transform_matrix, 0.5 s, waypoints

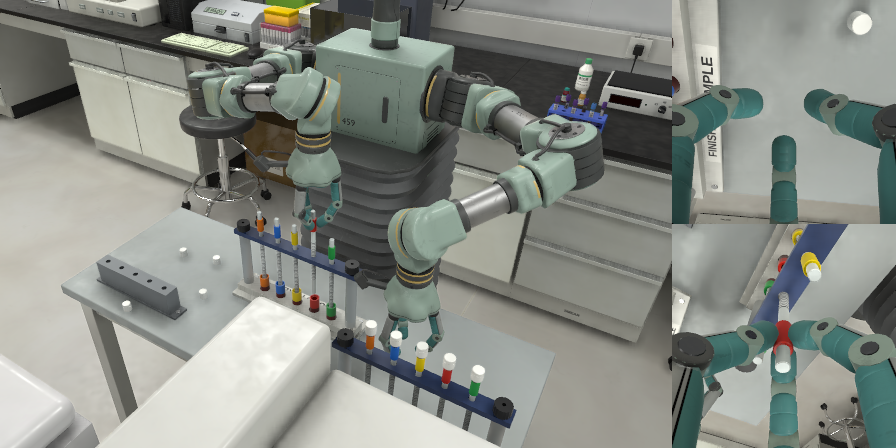R 465 90 249, 1 0 -100, -100 0 -1, 8, tips 0 -13 146, 11 6 146, -9 5 146. L 519 316 99, 0 0 -100, -78 -62 0, 32, tips 0 24 146, 21 -12 146, -21 -12 146. Base. Camera 1181 557 831, -71 -42 -57, -51 86 1
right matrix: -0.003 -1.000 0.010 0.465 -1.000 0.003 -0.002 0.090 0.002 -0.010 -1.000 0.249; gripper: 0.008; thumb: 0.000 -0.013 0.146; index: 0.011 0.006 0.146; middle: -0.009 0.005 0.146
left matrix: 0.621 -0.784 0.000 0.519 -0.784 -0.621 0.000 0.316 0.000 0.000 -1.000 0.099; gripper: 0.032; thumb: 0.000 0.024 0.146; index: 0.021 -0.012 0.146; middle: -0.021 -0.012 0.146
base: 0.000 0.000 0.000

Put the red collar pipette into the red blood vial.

right matrix: -0.003 -1.000 0.011 0.465 -1.000 0.003 -0.001 0.091 0.001 -0.011 -1.000 0.203; gripper: 0.000; thumb: 0.000 -0.004 0.141; index: 0.002 0.000 0.141; middle: 0.000 0.000 0.141
left matrix: 0.621 -0.784 0.001 0.519 -0.784 -0.621 0.000 0.317 0.000 -0.001 -1.000 0.099
